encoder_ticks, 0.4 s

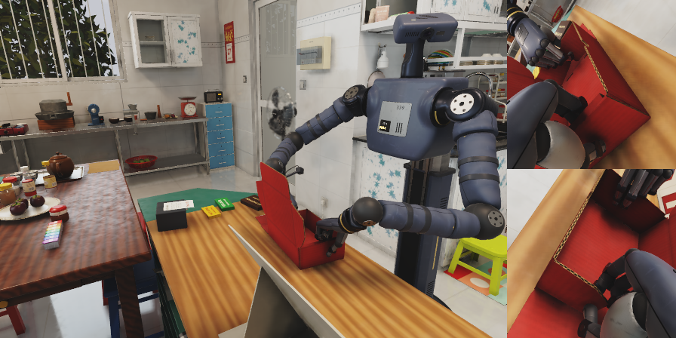R joints 43 40 -62 93 82 -59 -43, 478 -110 765, -5 1 -100, 15 99 0, 0, tips 18 37 106, 19 51 108, 6 45 62, -10 43 56, -22 42 51. L joints 23 28 -27 93 74 -77 -78, 497 119 782, 22 -16 -96, 16 98 -12, 4, tips 16 -36 123, 22 -55 124, 4 -55 123, -10 -44 56, -22 -42 51. Torso joints 679. Base. Camera 1054 768 1299, -42 -86 -29, -89 45 -3
2536,2504,1342,3105,2982,1380,1553,0,18,37,106,19,51,108,6,45,62,-10,43,56,-22,42,51,2311,2364,1746,3108,2886,1175,1156,4,16,-36,123,22,-55,124,4,-55,123,-10,-44,56,-22,-42,51,679,0,0,2048

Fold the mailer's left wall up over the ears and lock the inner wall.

2533,2505,1341,3105,2978,1384,1551,0,19,57,92,24,32,91,7,45,63,-10,43,56,-22,42,50,2329,2359,1727,3103,2862,1159,1192,0,17,-69,106,21,-44,119,5,-41,115,-10,-44,55,-21,-42,51,679,0,0,2048
